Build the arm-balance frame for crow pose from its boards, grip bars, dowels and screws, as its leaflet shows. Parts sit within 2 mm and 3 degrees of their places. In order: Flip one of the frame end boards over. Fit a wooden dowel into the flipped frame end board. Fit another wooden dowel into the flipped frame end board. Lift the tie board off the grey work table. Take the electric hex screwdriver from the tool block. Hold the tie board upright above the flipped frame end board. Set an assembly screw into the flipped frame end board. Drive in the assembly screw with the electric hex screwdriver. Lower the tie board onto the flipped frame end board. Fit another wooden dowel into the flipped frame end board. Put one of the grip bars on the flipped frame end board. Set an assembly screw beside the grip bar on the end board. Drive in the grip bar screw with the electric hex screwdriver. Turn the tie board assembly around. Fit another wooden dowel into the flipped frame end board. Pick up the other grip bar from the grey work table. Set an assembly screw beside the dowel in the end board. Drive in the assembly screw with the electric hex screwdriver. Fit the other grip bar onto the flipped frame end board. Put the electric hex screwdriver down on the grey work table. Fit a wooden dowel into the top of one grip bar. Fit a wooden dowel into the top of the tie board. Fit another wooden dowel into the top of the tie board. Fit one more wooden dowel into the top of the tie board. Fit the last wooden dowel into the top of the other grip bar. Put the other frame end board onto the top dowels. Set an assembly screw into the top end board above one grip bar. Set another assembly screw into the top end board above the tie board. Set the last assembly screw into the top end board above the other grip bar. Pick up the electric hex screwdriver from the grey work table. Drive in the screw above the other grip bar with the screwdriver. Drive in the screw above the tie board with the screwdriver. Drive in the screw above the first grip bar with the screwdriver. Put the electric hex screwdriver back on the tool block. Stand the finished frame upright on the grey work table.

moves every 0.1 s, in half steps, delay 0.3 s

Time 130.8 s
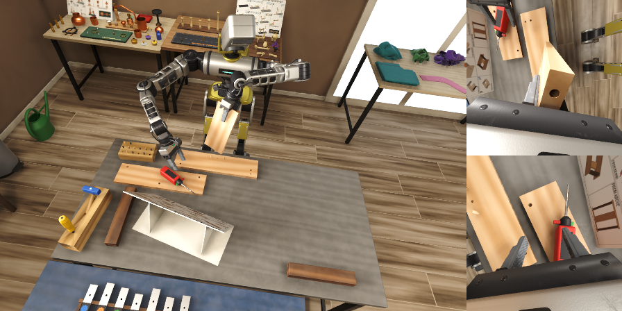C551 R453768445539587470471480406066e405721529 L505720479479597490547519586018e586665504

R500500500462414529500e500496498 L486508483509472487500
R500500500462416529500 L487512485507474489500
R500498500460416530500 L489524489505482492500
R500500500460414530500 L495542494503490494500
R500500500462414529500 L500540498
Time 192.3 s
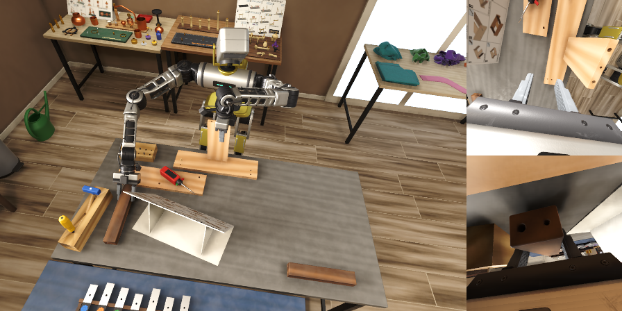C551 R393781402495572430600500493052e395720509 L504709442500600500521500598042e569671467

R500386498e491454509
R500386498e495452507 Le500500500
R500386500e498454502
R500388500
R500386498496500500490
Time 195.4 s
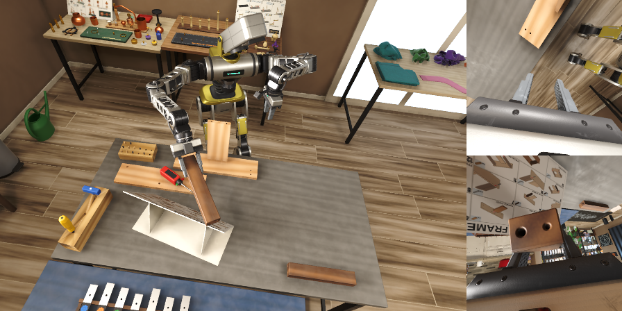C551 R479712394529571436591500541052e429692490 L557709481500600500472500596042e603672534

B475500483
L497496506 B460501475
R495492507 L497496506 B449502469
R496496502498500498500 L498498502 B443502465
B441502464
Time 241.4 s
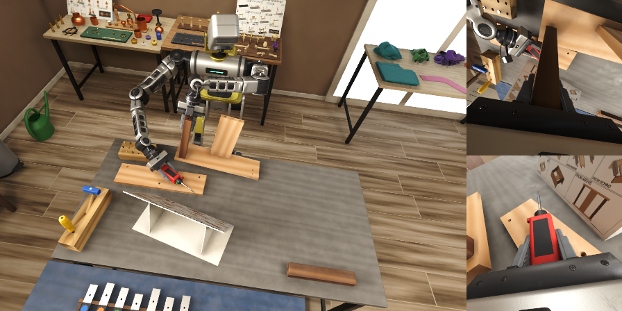C551 R444781435568550447438500421042e391736533 L461722460482592465598515489036e540680497

L478524504500504496500
L486512505500504498500
L492504503
hold
hold
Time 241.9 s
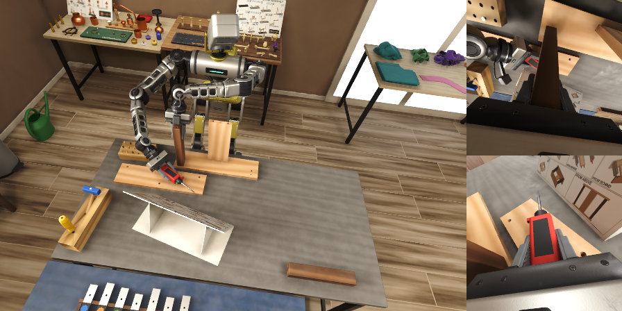C551 R444781435568550447438500421042e391736533 L451736461496593463599500489036e524686500

hold
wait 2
R500504500 L496500502
R500508498
R500508498
R500508498
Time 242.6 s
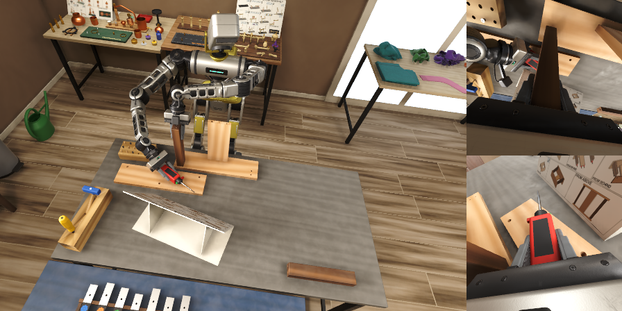C551 R444781435568550447438500421042e391736533 L450737462496593463599500488036e523686500

hold
hold
hold
R500500500500500500524 L496504500500504502524
hold
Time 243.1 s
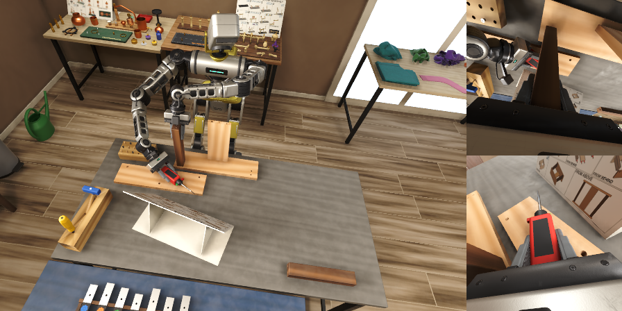C551 R444783435568550447438500421042e392737533 L450737462496593463599500488036e522686500

hold
hold
R500488502 L502480500
R500462500 L502436500
R494448505500498504500 L500402502
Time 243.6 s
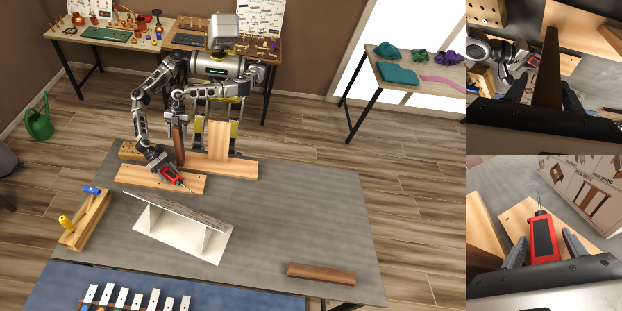C551 R444783435568550447438500421066e392737533 L450737462495593463599501487060e523687500

R487452511503496508500 L500392502e484452527
R474468522507496515500 L500414500e484460525
R461478532510494521500 L500452500
R451486538510492527500 L521486506506504497500
R448492543513492529500 L558504515516510495500
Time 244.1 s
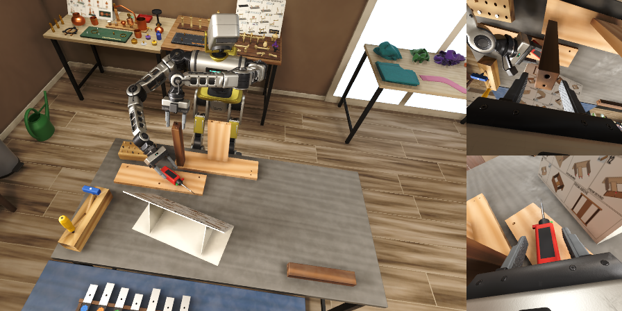C551 R442773437567554449440499420066e388731533 L450716462494593463599501487060e521679503

R448494545513492531500e475456518 L584510521522516494500
R446494545513490531500e479456516 L590510524525518492500
R444492545515490531500 L570508520519534488500
R444492545515490529500 L533504509509560485500
R457494534501476530500 L508502503503578484500e504502498
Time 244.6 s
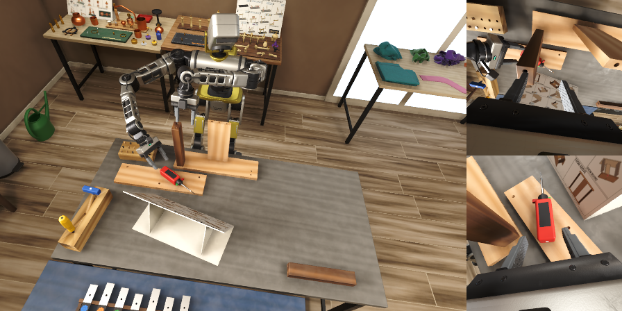C551 R428770448553575460447492416066e381719538 L463713465495597475598499478060e530676501

R477498516481450530500 L500502500498584482500e496500500
R496500504470428529500 L500500500496584482500
R502500500466422527500 L500500500499584484500
R502498498464422527500 L500500500499584484500
R500500500464422527500 L500500500499584484500e496502500
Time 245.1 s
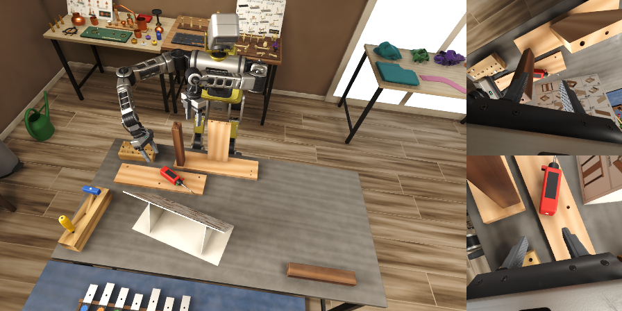C551 R418769456539587469477477406066e377713542 L470714467497598482565488425060e538678498

R500502500464422527500 L523502506505570488500
R500500500464422527500e500502500 L560506517515546493500
R502498500466422527500 L582512521522526494500
R500500500466422527500 L578518519520516496500e568506494
R485500511478436526500 L558528517516510497500e556502499
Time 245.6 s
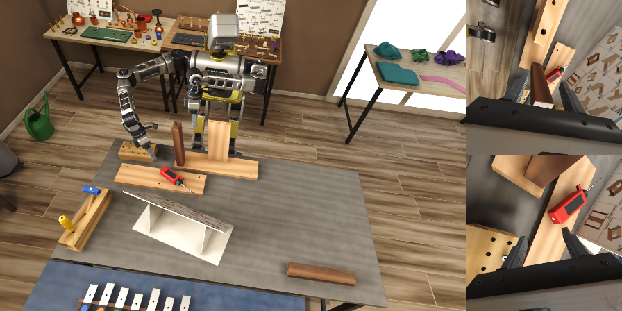C551 R418769456539587469552451430066e377715542 L473715468498599486498486401060e539679498

R461494532498462528500 L537540511512506497500e536512497
R446488545513482529500 L519550506e522522494
R440490549519488528500 L506556501502502500500e513526493
R440490549519488528500 L500558500
R438488550519488530500 L500558500
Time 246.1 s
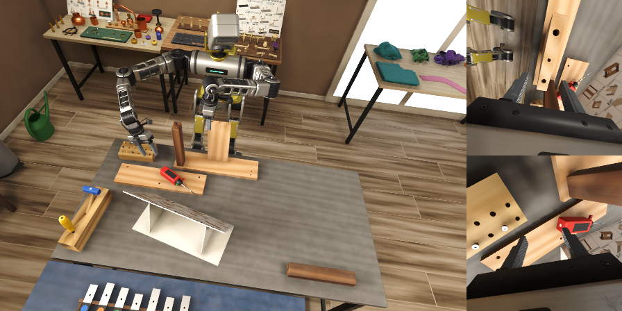C551 R413768461532591475590462477066e376714543 L489722472500600501485501401060e555682496

R438488550519488530500 L500546500
R438486550519488528500e493478511
R453490538516490523500
R477494518 L500500500
hold
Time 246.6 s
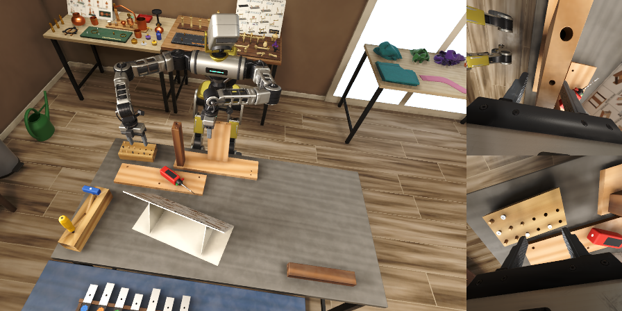C551 R396764474507600494598492484066e374709547 L489736473500600502484502401060e558690494

hold
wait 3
L500500500500500500460
L500500500500500500460
L500500500500500500460
L500500500500500500477
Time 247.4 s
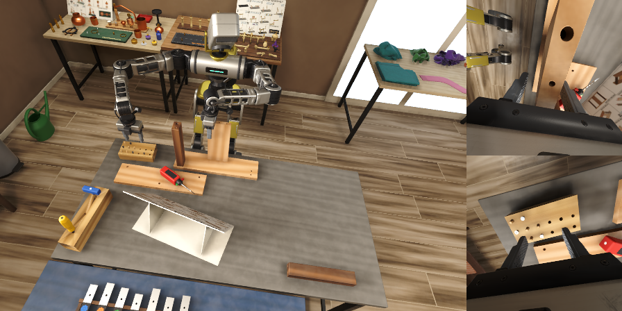C551 R391763478500600500599500487066e373706548 L489736472500600501484501401060e558689494

L500500500
hold
L500498500
L500484500
L500468500
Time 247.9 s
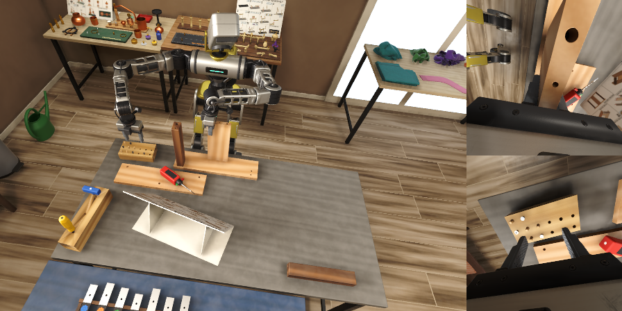C551 R391763478500600500599500487066e373706548 L489736473500600501485501401018e558689494

L502454498
L505446492
L513440485
L518440480
L522444478
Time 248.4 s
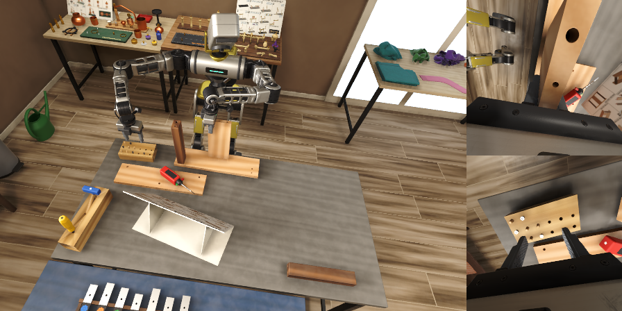C551 R391763478500600500599500487066e373706548 L490731472501600503484504401018e557688494

L524450478
L526450476e507476511
L522452478498498500500e505470516
L513466487496488500500e505470514
L504482496496476500500e507478511
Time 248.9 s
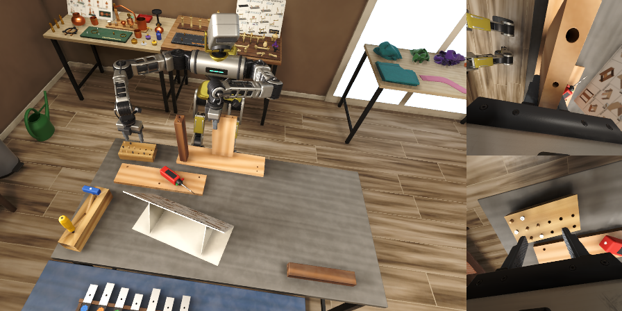C551 R391763478500600500599500487066e373706548 L496718466501600503484503401018e558683495

L500492500496462500500e507488507
L500492500498450500500e505490506
L500490500496436498500e503488506
L500490500496426498500e503486508
L500490502496422498500e503486508
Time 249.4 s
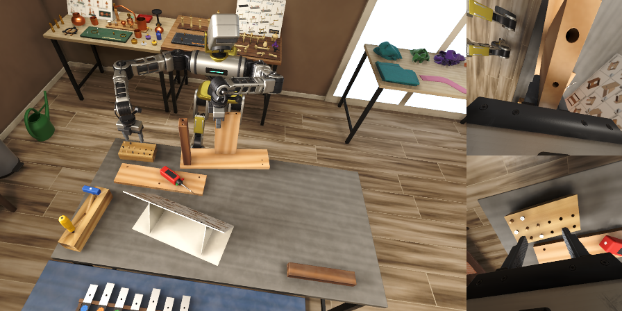C551 R391763478500600500599500487066e373707548 L498714464501600503508503400018e558678498

L500490502496422498500e503486508
L500490500496424498500e501484508
L500492500498424498500e499484508
L500490500498422496500e497484508
L500490502498422496500e497484508
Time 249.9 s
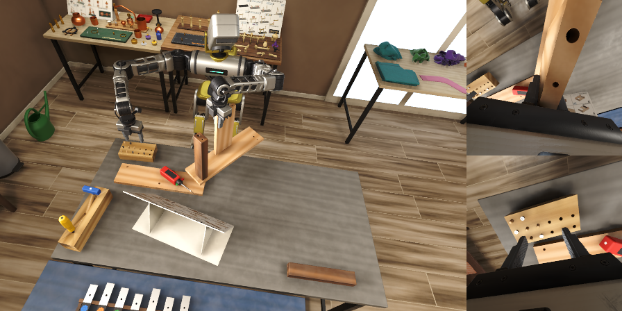C551 R391763478500600500599500487066e373707548 L498714464500600502573502432018e559675499

L502490502498422496500e497484508
L502490502498422496500e497484508
L502490502500420496500e495484508
L500492502500420496500e493484509
L500492502500422496500e493486509
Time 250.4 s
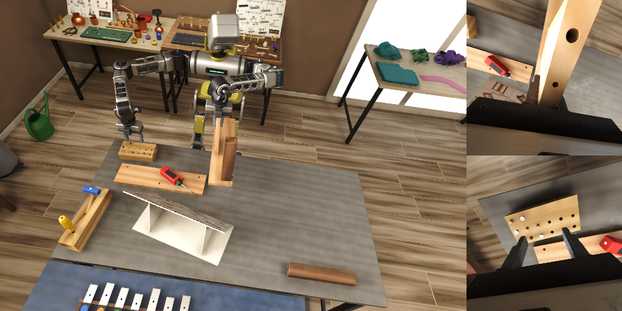C551 R391763478500600500599500487066e373707548 L498714464499600501600501503018e559672500

L500490502502422496500e491484511
L500490502502422496500e491482513
L500490502502424496500e491484511
L502492502502432496500e493488509
L500490502502442496500e495490508
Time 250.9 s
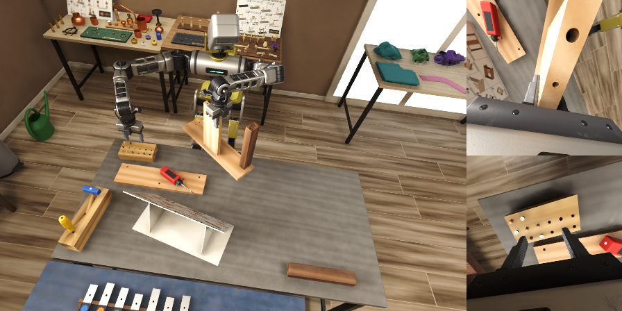C551 R391763478500600500599500487066e373707548 L498714464500600501568500573018e558668502

L500490504502458498500e497490508
L502494502504474498500e499496506
L513512491504488498500
L524530478502496498500
L530538473500500500500
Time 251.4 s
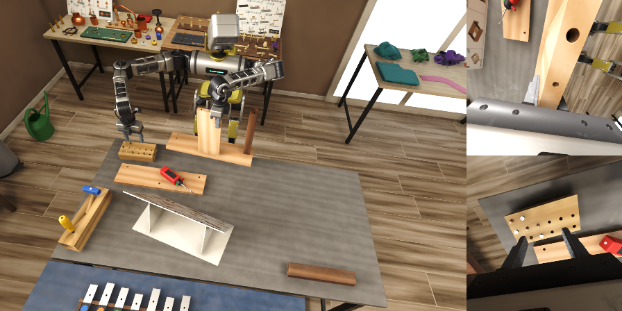C551 R391763478500600500599500487066e373707548 L498714464500600500519500598018e557665504

L530538475500500500500
L524536480
L521536482502500498500
L513534491
L506530497
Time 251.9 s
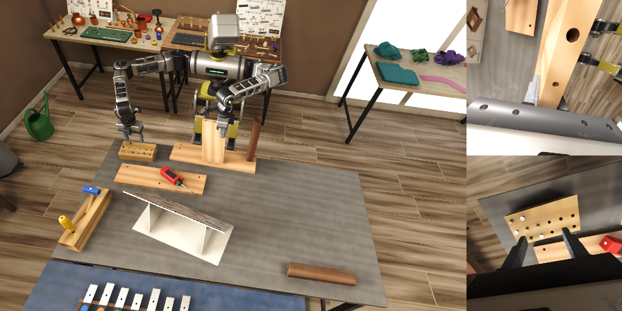C551 R391763478500600500599500487066e373707548 L504725457500600499516501599018e562670502

L500516502
L500504502
L500498504
L500498504
L500496504502498500500
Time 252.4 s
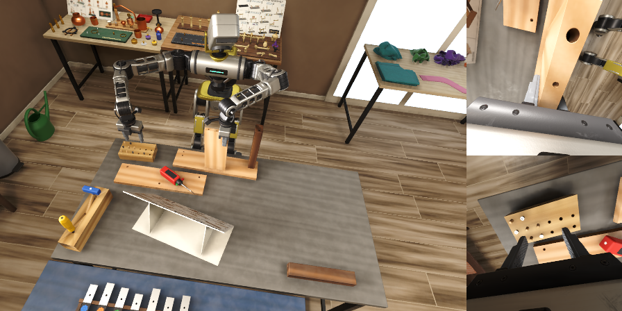C551 R391763478500600500599500487066e373707548 L507735455500600499516501599018e564675500

L500492502
hold
hold
hold
hold
L498490504
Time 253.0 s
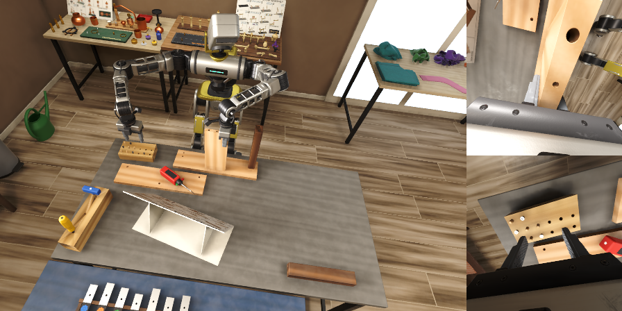C551 R391763478500600500599500487066e373707548 L507736455500600498515501599018e564675500

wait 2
L500492504
hold
R500500502500500500460 L500500502500498502532
R500500502500500500460
R500500500500500500472
hold
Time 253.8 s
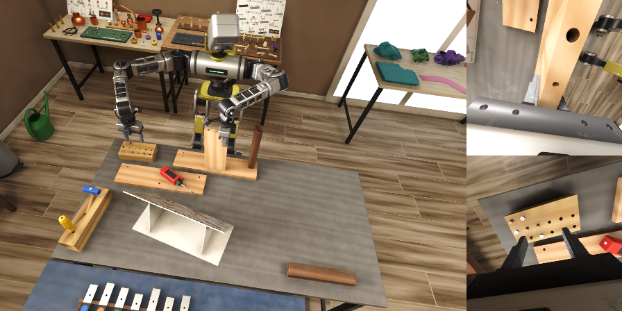C551 R391763478500600500599500487066e373707548 L506736455500600498515502599018e564675500

R498506500 L502496502
R486534501 L502460502
R474560502 L500420500e487468513
R478546504 L498404500e481460518
R492516503500500502500 L500408500
